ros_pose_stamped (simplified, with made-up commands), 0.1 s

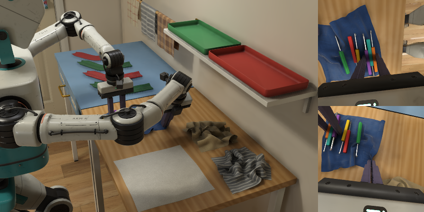R 582 -61 800, 0 47 -88, 100 3 1, 4. L 421 44 793, 0 0 -100, -100 -5 0, 33. Base. Camera 96 -1138 1554, 34 80 -50, 92 -39 0
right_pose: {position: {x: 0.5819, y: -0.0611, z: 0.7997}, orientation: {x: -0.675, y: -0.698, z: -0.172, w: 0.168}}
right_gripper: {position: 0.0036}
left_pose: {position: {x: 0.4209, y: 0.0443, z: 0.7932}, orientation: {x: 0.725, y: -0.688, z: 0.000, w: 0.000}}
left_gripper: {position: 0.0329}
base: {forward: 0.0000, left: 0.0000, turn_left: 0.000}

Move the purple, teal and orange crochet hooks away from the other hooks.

right_pose: {position: {x: 0.5821, y: -0.0610, z: 0.7997}, orientation: {x: -0.675, y: -0.698, z: -0.172, w: 0.168}}
right_gripper: {position: 0.0057}
left_pose: {position: {x: 0.4154, y: 0.0449, z: 0.7887}, orientation: {x: 0.725, y: -0.689, z: -0.002, w: 0.000}}
left_gripper: {position: 0.0268}
base: {forward: -0.0001, left: 0.0000, turn_left: 0.000}
